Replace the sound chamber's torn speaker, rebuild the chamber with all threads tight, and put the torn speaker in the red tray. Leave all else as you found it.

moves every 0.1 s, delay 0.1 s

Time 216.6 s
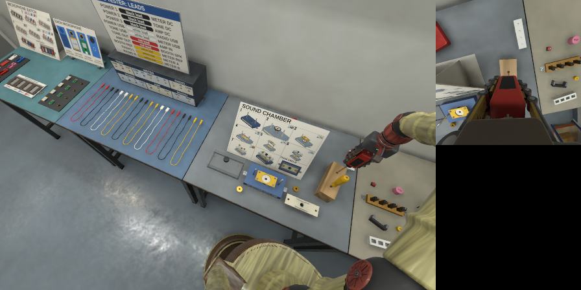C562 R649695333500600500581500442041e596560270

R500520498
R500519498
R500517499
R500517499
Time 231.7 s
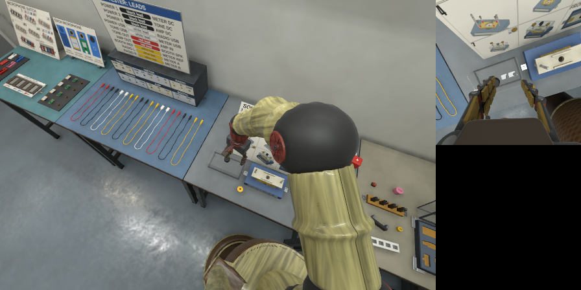C562 R522712346501600499580499440064e535560282

R486509505501488501500
R493510502500492501500
R497506500500496501500
hold
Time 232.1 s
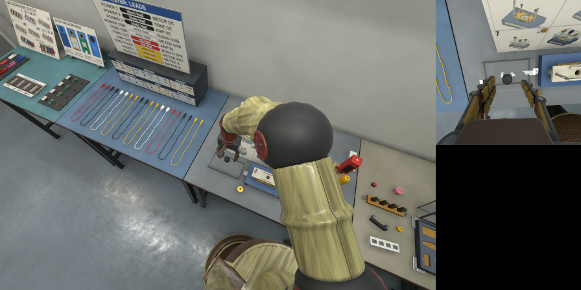C562 R514716350501600499591499458064e531564286

hold
hold
hold
hold
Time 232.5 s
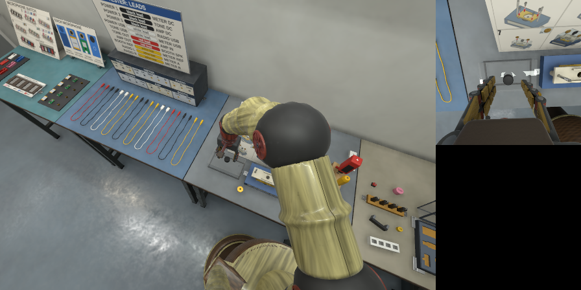C562 R514716350500600500591500459064e531565286

R500506499500499500486
R500513498
R500517498
R500515498
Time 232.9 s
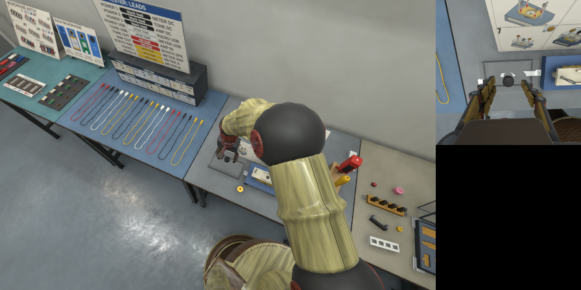C562 R514721350500600499591499459064e530567287

R500511499
R500507499
hold
R501499498
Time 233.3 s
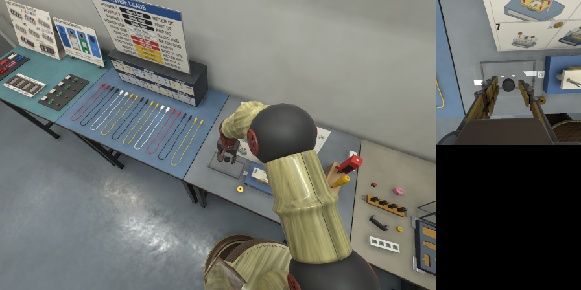C562 R514726350500600499591499459050e529570290

hold
hold
R500498499501500500466
hold
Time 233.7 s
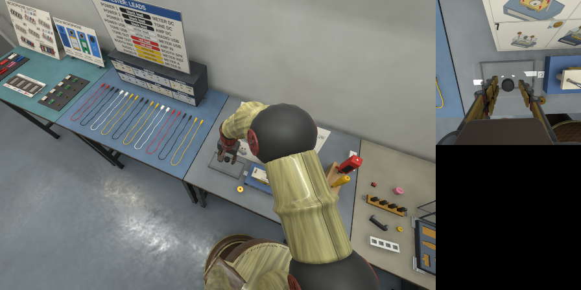C562 R514726350500600500591500459050e529571290

hold
hold
hold
hold
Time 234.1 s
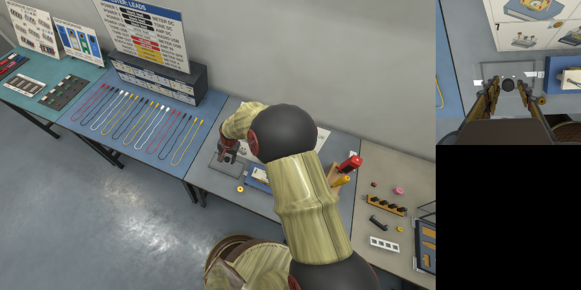C562 R514726350500600500591500459040e529570290

hold
hold
hold
hold
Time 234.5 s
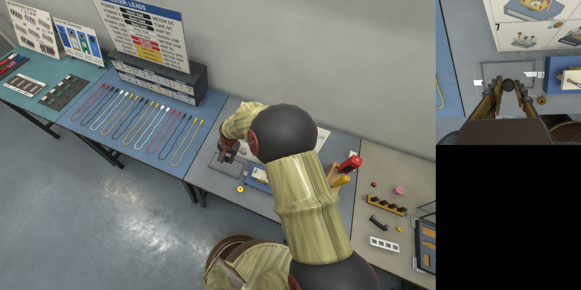C562 R514726350500600500591500459028e529570290

R500497499
R500492499
R500484499
R501473498
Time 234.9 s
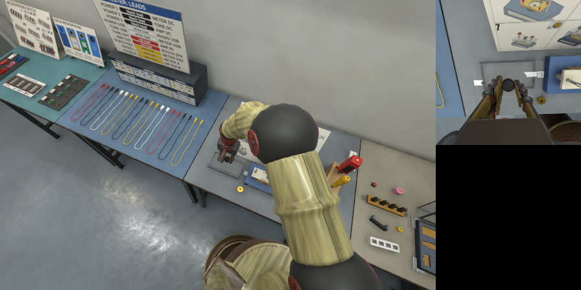C562 R514724349500600500591500459028e530570289

R503465497
R506461496
R509462495
R512466493
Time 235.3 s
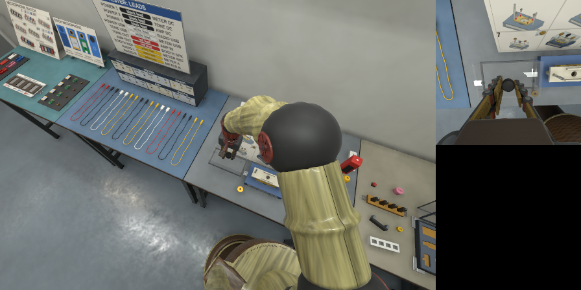C562 R516710349500600501591500459028e532561283

R514470493
R517473492
R520476490
R524480488
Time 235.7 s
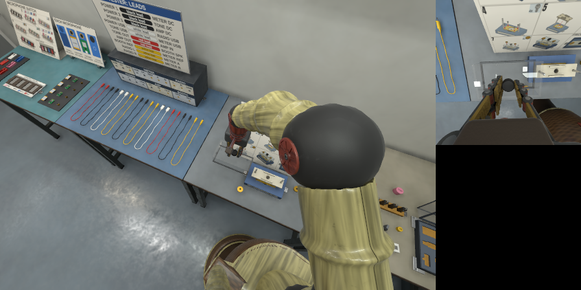C562 R522698346500600501591500459028e536553275

R526483487
R529486486
R532489484
R539491481
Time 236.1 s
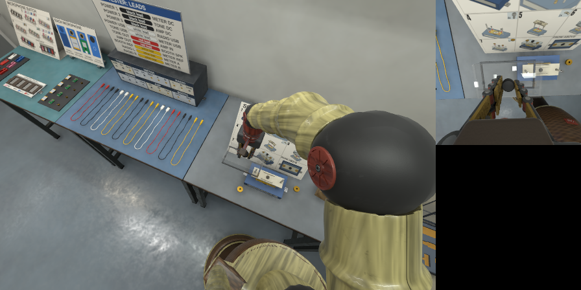C562 R534692341500600501591501459028e542548268

R545492478
R547494478
R544497480
R535502484
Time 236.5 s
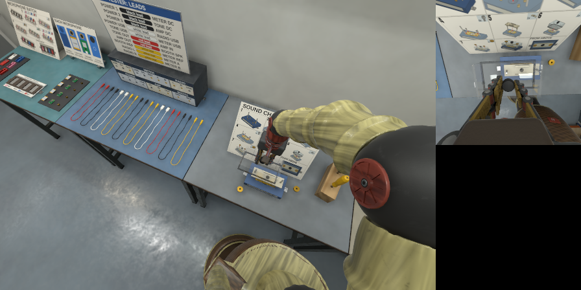C562 R553691332499600501591501459028e550544261

R527508487
R517514492
R509521495
R503529497
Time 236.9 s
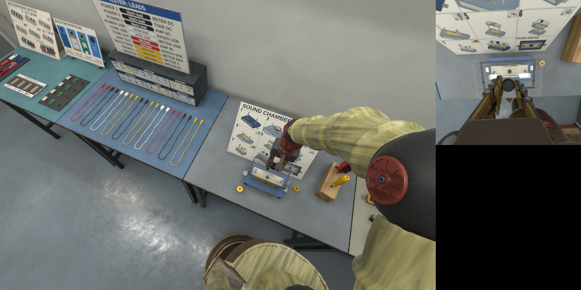C562 R563696328500600500591500459028e554545261

R501534498
R500529499
R500520499
R500509498
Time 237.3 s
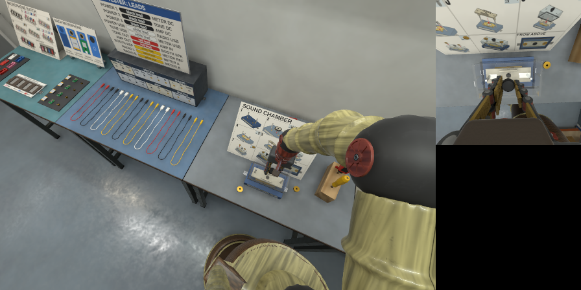C562 R563710328500600500591500459028e556552270

hold
hold
hold
hold
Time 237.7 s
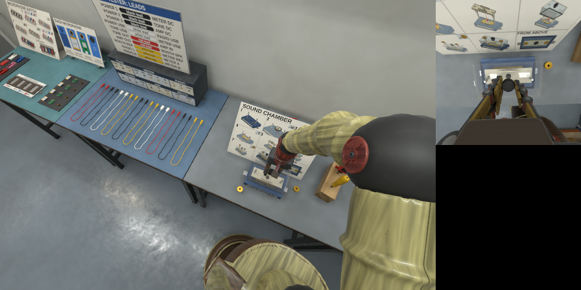C562 R563712328500600500591500459028e556553272

R500499499
R501499498
R501500498
R500501498
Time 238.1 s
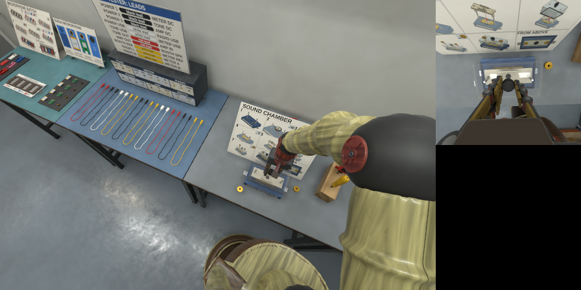C562 R563712327500600500591500459028e556553272

R500502498
R500501499
R500501499
R500501499
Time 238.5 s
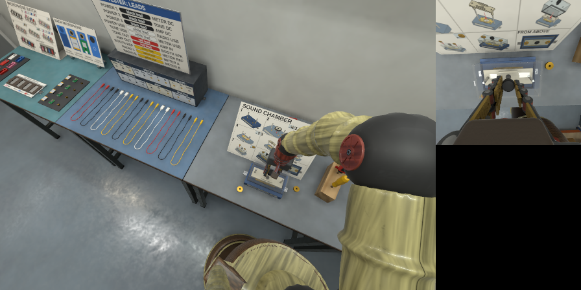C562 R563714328500600500591500459028e556554273

hold
hold
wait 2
R500502498
R500507498
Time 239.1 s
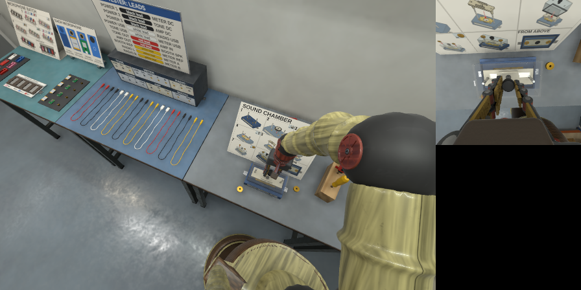C562 R563715328500600500591500459028e556555273

R500508498
R501505499
hold
hold
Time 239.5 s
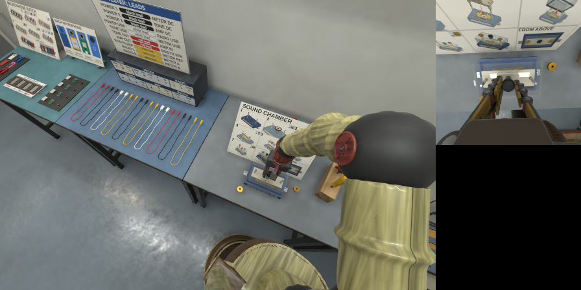C562 R563718327500600500591500459028e557557276

hold
R500497499
hold
hold
hold
R500498499500500500518
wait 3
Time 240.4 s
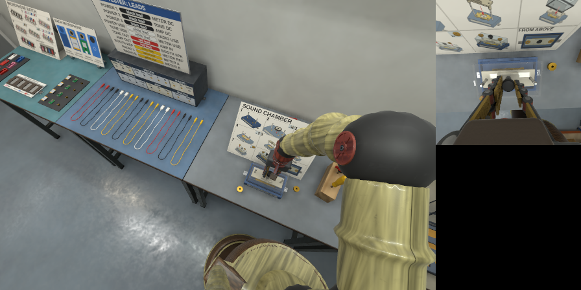C562 R563718328500600500591500459028e557557276

hold
hold
R500499498
hold
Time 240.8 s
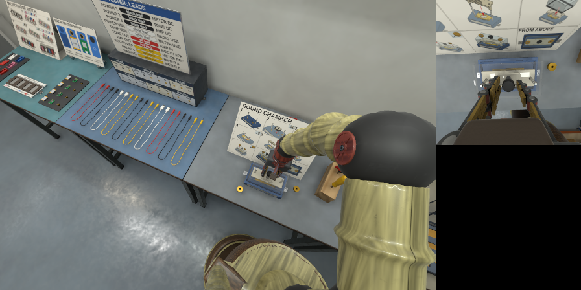C562 R563718328500600500591500459045e557557276

R500497498
R500492498
R500486498
R500480498
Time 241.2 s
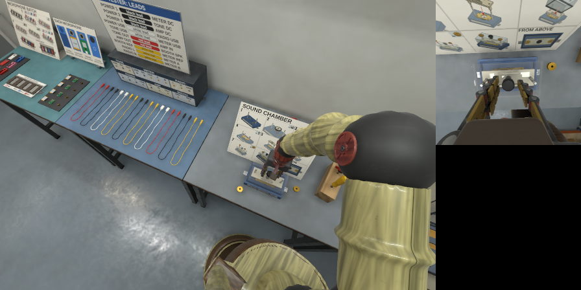C562 R563717327500600500591500459046e556557275

R498479498
R494482497
R489487495
R484492493
